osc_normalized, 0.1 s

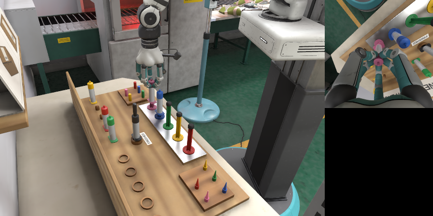R 529 51 139, -2 -1 -100, 92 38 -2, 16, tips 0 -17 145, 15 -5 145, 9 12 145, -9 12 145, -16 -5 145. Base. Camera 554 879 588, -7 -82 -56, -100 8 1

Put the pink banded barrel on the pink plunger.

[-0.008, -0.003, -0.046, 0.000, 0.000, 0.000, 0.99, 0.000, 0.000, 0.000, 0.000, 0.000, 0.000, 0.000, 0.000, 0.000, 0.000, 0.000, 0.000, 0.000, 0.000, 0.000, 0.000, 0.000, 0.000]
